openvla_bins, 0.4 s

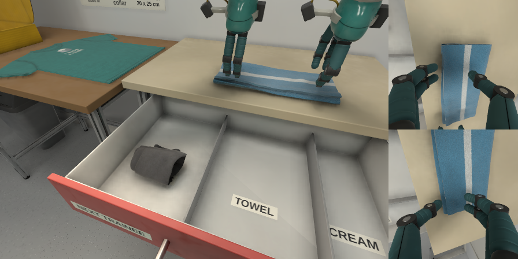R 281 -128 417, 9 57 82, 35 -79 51, 41, tips 0 -30 145, 12 29 147, -12 29 147. L 105 -168 469, 9 57 82, 34 -79 51, 57, tips 0 38 145, 12 -37 147, -12 -37 147. Base. Head 20 40. Camera 1039, 0 -77 -64

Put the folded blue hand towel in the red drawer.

134 150 153 123 128 131 88 128 128 128 128 128 128 128 128 128 134 146 152 123 128 131 96 128 125 128 128 129 128 128 129 128 128 128 128 128 128
